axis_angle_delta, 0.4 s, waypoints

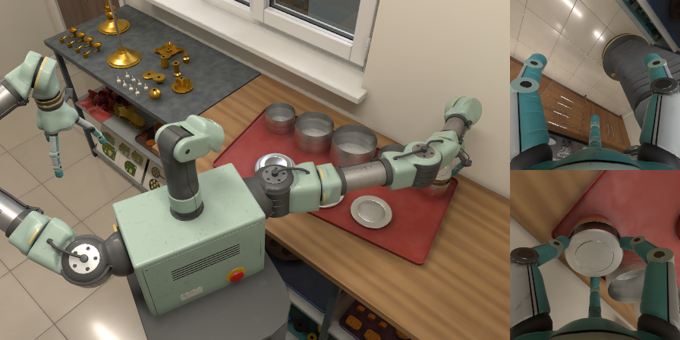R 67 -831 893, 0 0 -100, 65 76 0, 82, tips 0 -50 146, 41 24 146, -43 24 146. L 412 185 1117, 0 0 -100, 0 -100 0, 142, tips 0 82 147, 71 -41 147, -71 -41 147. Base. Camera -542 122 1919, 61 -30 -73, -44 -90 0

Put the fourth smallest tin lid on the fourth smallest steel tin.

right position: 0.0 0.0 -1.0; rotation: -1.00 -0.05 0.06 0.1; gripper: 6.7; thumb: 0.0 2.6 -0.6; index: -3.1 -1.9 -1.0; middle: 3.4 -1.9 -1.1
left position: 0.0 0.0 0.0; rotation: -0.40 -0.89 0.20 0.1
base: 0.0 0.0 0.0
